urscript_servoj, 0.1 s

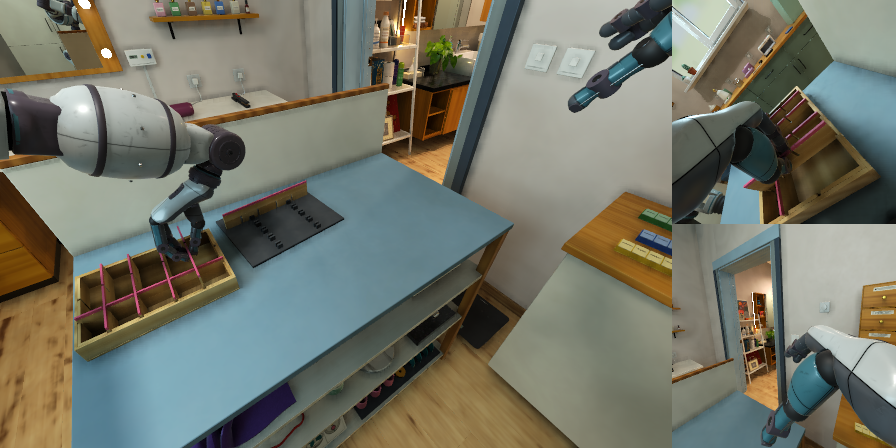R joints 80 53 -12 133 42 -91 77, 680 -278 1328, 62 38 -69, 77 -48 42, 119, tips 21 -14 152, 30 130 154, 6 130 155. L joints 135 46 -128 89 104 -109 164, 652 414 931, -22 -7 -97, 66 -75 -9, 0, tips 21 -48 152, 30 -67 154, 5 -67 154. Torso joints 434. Base. Camera 222 11 1399, 77 10 -63, 13 -99 0
servoj([1.3997, 0.9196, -0.2147, 2.3195, 0.7286, -1.5832, 1.3468]) # right
rq_move(0) # right
set_thumb([0.021, -0.014, 0.152]) # right
set_index([0.030, 0.130, 0.154]) # right
set_middle([0.006, 0.130, 0.155]) # right
servoj([2.3513, 0.8109, -2.2343, 1.5597, 1.8219, -1.9051, 2.8545]) # left
rq_move(255) # left
set_thumb([0.021, -0.048, 0.152]) # left
set_index([0.030, -0.067, 0.154]) # left
set_middle([0.005, -0.067, 0.154]) # left
set_torso([0.434])
set_base([0.000, 0.000, 0.0000])

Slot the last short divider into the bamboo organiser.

servoj([2.3476, 0.8100, -2.2341, 1.5577, 1.8208, -1.9029, 2.8544]) # left
set_thumb([0.023, -0.064, 0.147]) # left
set_index([0.030, -0.057, 0.151]) # left
set_middle([0.006, -0.061, 0.151]) # left
set_base([0.000, 0.000, -0.0001])
